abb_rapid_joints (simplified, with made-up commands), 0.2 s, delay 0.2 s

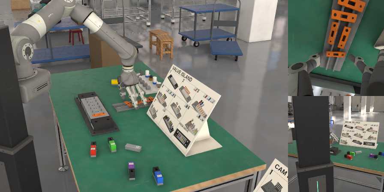R joints -4 66 -49 98 50 58 32, 537 -291 43, 0 1 -100, -54 -84 0, 78, tips 0 -52 176, 30 125 157, 0 50 178, -30 125 157. Torso joints 865. Base. Camera -910 -951 809, 84 33 -42, 37 -93 0
MoveAbsJ [-4.3,66.1,-48.9,98.2,49.9,58.1,31.5], v10, fine, tool0;
g_MoveTo 78.4;
Set_thumb [0.0,-51.9,176.1];
Set_index [30.3,124.5,157.1];
Set_middle [0.0,49.7,178.1];
Set_ring [-30.3,124.5,157.1];
Set_torso [864.7];
Set_base [0.0,0.0,0.0];

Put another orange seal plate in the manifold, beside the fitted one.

MoveAbsJ [-3.7,67.5,-47.9,97.6,51.4,56.9,31.3], v30, fine, tool0;
g_MoveTo 67.5;
Set_thumb [0.0,-46.5,176.1];
Set_index [30.3,124.5,156.1];
Set_middle [0.0,44.3,178.1];
Set_ring [-30.3,124.5,156.1];
